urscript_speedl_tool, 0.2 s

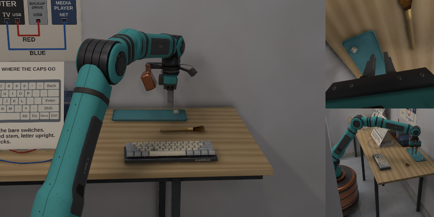R 38 656 1959, 0 100 -1, -7 -1 -100, 22. Base. Camera 1486, 0 33 95, 100 -1 0

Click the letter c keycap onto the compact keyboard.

speedl(in_tool([0.062, -0.165, 0.042, 0.03, 0.01, -1.33]), a=5)
rq_move(204)
set_base([0.000, 0.000, 0.00])
